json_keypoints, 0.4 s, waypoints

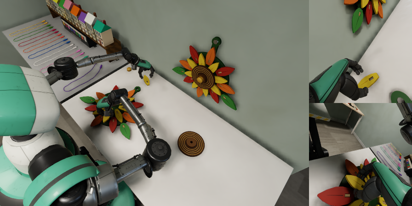R 350 126 49, 0 1 -100, -46 89 1, 31, tips 15 21 124, 24 66 125, 6 67 125, -10 43 56, -22 41 51. L 720 198 43, 1 -1 -100, -89 46 -1, 45, tips 15 -16 124, 24 -77 126, 7 -77 125, -10 -40 66, -21 -39 60. Base. Camera 163 -450 855, 43 44 -79, 71 -70 0
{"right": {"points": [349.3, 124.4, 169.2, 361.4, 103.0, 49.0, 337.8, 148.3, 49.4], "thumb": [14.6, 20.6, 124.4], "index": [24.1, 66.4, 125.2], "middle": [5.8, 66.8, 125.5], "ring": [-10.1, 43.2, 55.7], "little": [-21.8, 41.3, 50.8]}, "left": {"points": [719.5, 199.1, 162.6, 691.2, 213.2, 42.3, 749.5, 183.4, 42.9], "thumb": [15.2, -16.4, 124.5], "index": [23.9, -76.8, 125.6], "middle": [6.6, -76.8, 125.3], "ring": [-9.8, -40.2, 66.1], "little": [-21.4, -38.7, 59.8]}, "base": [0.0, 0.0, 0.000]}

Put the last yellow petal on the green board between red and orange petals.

{"right": {"points": [349.4, 123.1, 161.1, 357.9, 109.7, 40.8, 341.1, 141.7, 41.4], "thumb": [15.6, 32.9, 122.4], "index": [22.6, 60.4, 124.3], "middle": [6.4, 61.0, 123.9], "ring": [-10.2, 43.5, 55.5], "little": [-21.4, 41.3, 50.8]}, "left": {"points": [719.0, 198.8, 135.4, 690.7, 213.3, 15.1, 749.0, 182.9, 15.7], "thumb": [15.3, -16.5, 124.5], "index": [23.9, -76.9, 125.5], "middle": [6.5, -76.4, 125.2], "ring": [-9.9, -40.2, 65.4], "little": [-21.2, -38.7, 59.9]}}
